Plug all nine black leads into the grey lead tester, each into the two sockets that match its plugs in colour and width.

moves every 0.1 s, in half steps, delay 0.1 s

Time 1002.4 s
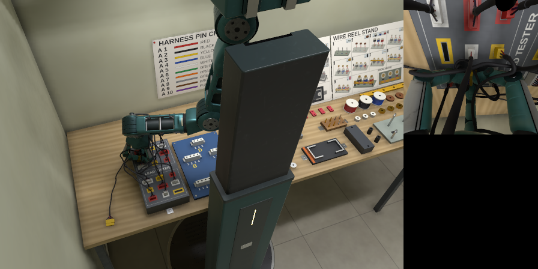C548 R439776462493599492483491402011t500485635i511506637m488507635e504703450

R501506492
hold
hold
R503506492500500498500
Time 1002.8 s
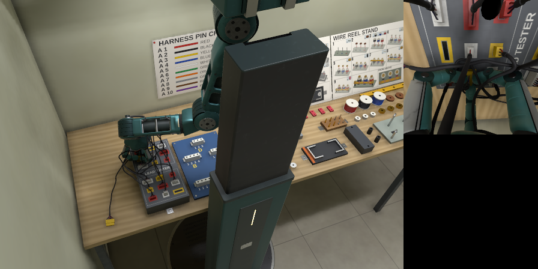C548 R439776462497600495483494402011t500485636i510506636m488507635e502702450

R502508490501500496500
R502508488501498494500
R502508488503498494500
R504508489
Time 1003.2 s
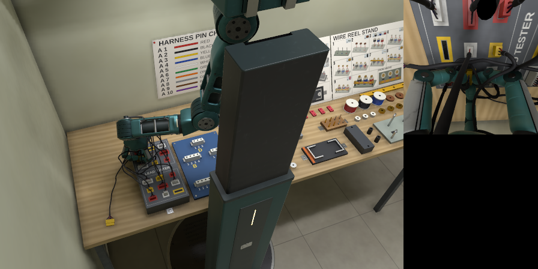C548 R439776462499600496483496402010t500484636i510506636m489506635e500702449

hold
hold
R503508492496500501500
R503506496495500503500
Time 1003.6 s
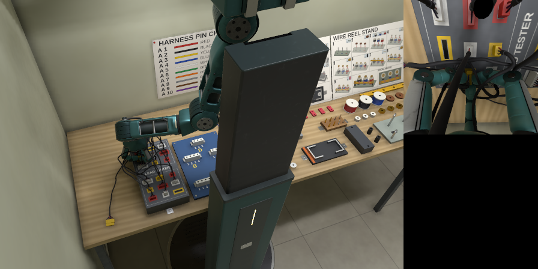C548 R439776461500600498483498401010t500484636i510506636m489506635e499702449

R502504498495500503500
R502504502495500503500
R502504502496500501500t500515490i482490484m516491487
hold
